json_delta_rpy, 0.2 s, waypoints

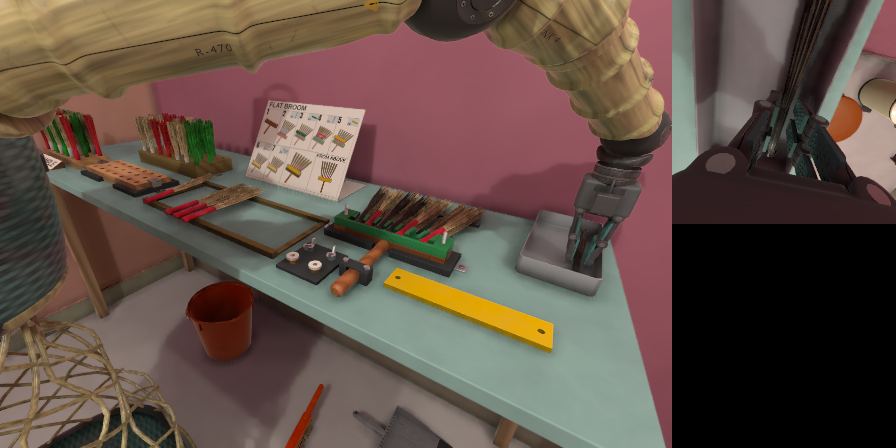R 903 -675 40, 0 0 -100, 10 -99 0, 19. Base. Camera 175 -690 355, 65 62 -45, 70 -72 2

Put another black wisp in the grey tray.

{"arm": {"position": {"x": -4.9, "y": 7.9, "z": 33.0}, "rotation": {"roll": 0.1, "pitch": 0.0, "yaw": 0.5}}}
